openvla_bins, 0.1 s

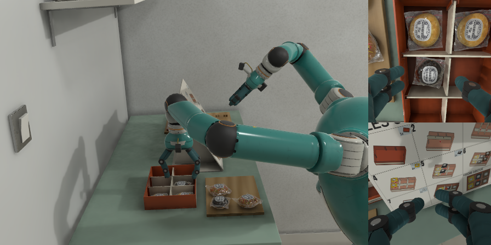R 186 -80 1686, -62 64 45, 34 -29 89, 15, tips 0 -16 145, 12 16 147, -12 15 147. L -11 167 1476, 5 95 31, -100 3 8, 72, tips 0 45 145, 12 -43 147, -12 -44 147. Base. Camera 671, -6 -95 -30

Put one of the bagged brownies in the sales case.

128 128 128 128 128 128 30 128 128 128 128 128 128 128 128 128 129 128 129 129 141 132 145 128 128 128 128 128 128 128 128 128 128 128 128
